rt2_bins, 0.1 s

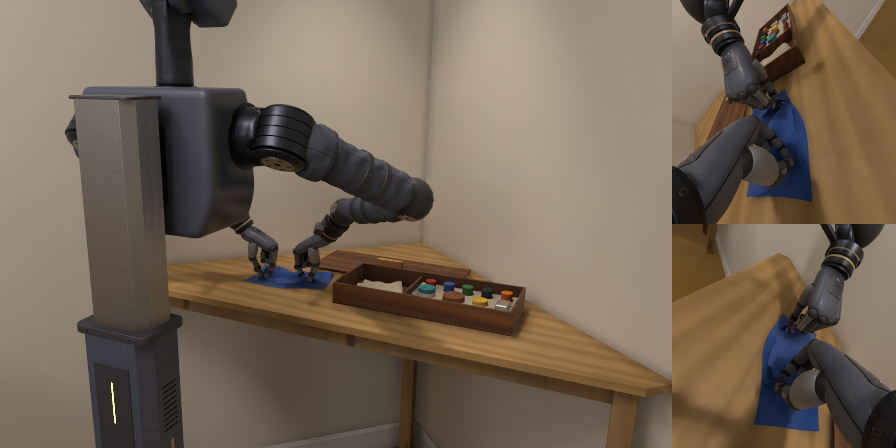R 487 -67 21, 0 0 -100, 8 100 0, 0, tips 14 40 123, 16 55 124, 7 45 62, -10 43 56, -22 42 51. L 473 60 19, 0 0 -100, -29 96 0, 0, tips 16 -41 122, 17 -55 123, 7 -45 63, -10 -43 56, -22 -41 51. Base. Camera -895 -743 550, 89 38 -24, 40 -92 1

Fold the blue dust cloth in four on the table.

0 128 128 127 128 128 128 255 128 128 128 128 128 128 128 128 128 128 128 128 128 128 128 128 128 127 128 128 128 255 128 128 128 128 128 128 128 128 128 128 128 128 128 128 128 128 128 128
